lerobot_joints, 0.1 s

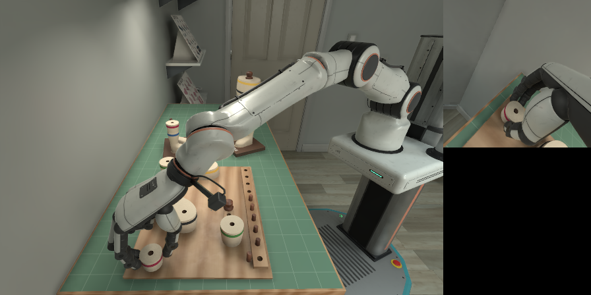R joints -9 61 48 -27 39 16, 929 120 46, 4 1 -100, 99 -11 4, 43, tips 21 32 177, 34 96 178, 9 97 178, -14 57 94, -30 56 85. Torso joints 531. Base. Camera 910 464 492, -34 -79 -50, -92 39 1
{"j1.pos": -8.8, "j2.pos": 60.9, "j3.pos": 48.0, "j4.pos": -26.9, "j5.pos": 39.0, "j6.pos": 16.5, "grip.pos": 32, "thumb_x.pos": 21.2, "thumb_y.pos": 31.9, "thumb_z.pos": 176.6, "index_x.pos": 33.8, "index_y.pos": 95.7, "index_z.pos": 177.9, "middle_x.pos": 9.2, "middle_y.pos": 96.7, "middle_z.pos": 178.3, "ring_x.pos": -14.2, "ring_y.pos": 57.2, "ring_z.pos": 93.7, "little_x.pos": -30.3, "little_y.pos": 55.7, "little_z.pos": 84.7, "t1.pos": 530.5, "forward.pos": 0.0, "left.pos": 0.0, "turn_left.pos": 0.0}

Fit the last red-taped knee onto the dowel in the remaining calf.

{"j1.pos": -7.5, "j2.pos": 57.5, "j3.pos": 50.5, "j4.pos": -25.3, "j5.pos": 39.6, "j6.pos": 13.8, "grip.pos": 20, "thumb_x.pos": 22.2, "thumb_y.pos": 38.9, "thumb_z.pos": 175.6, "index_x.pos": 33.8, "index_y.pos": 94.7, "index_z.pos": 177.9, "middle_x.pos": 9.2, "middle_y.pos": 92.7, "middle_z.pos": 177.3, "ring_x.pos": -14.2, "ring_y.pos": 57.2, "ring_z.pos": 92.7, "little_x.pos": -30.3, "little_y.pos": 55.7, "little_z.pos": 83.7, "t1.pos": 530.7, "forward.pos": 0.0, "left.pos": 0.1, "turn_left.pos": 0.0}
